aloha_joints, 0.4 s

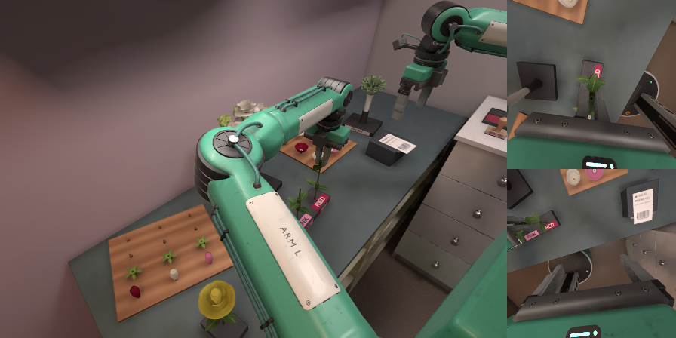R joints 147 65 -123 115 -62 99 -135, 450 -363 335, 0 0 -100, 0 -100 0, 110. L joints 104 -4 -97 75 106 -85 2, 553 -164 192, 0 -1 -100, -97 -24 1, 10. Torso joints 509. Base. Camera 177 345 687, 62 -43 -65, -59 -80 -3
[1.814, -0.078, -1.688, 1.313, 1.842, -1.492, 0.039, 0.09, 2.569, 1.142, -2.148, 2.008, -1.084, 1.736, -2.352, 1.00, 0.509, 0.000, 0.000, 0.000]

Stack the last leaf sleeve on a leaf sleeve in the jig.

[1.801, -0.079, -1.695, 1.315, 1.831, -1.483, 0.042, 0.07, 2.569, 1.142, -2.148, 2.008, -1.084, 1.736, -2.352, 1.00, 0.509, 0.000, 0.000, 0.000]
